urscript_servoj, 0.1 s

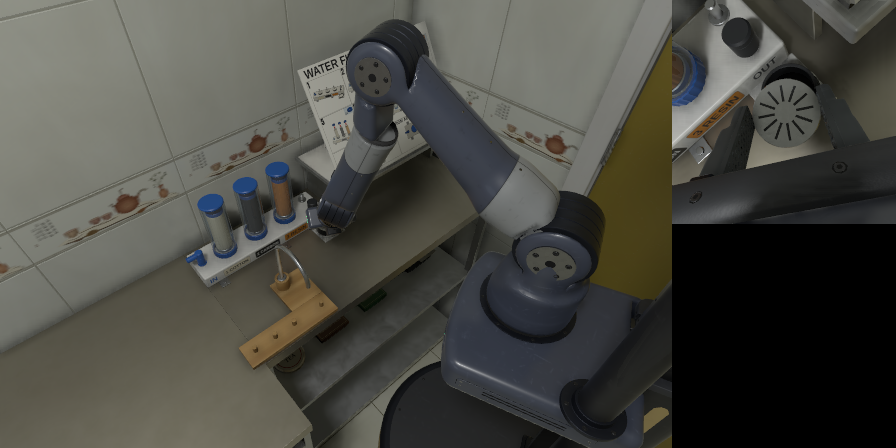R joints 3 59 99 -104 29 -33, 544 -128 844, 41 -49 -77, -77 -63 0, 55. Torso joints 571. Base. Camera 141 544 1614, 35 -62 -71, -89 -46 -3
servoj([0.0453, 1.0279, 1.7365, -1.8146, 0.5110, -0.5832])
rq_move(128)
set_torso([0.571])
set_base([0.000, 0.000, 0.0000])

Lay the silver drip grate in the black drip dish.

servoj([0.0480, 1.0369, 1.7360, -1.8319, 0.5115, -0.5706])
rq_move(139)
set_base([0.000, 0.000, 0.0001])
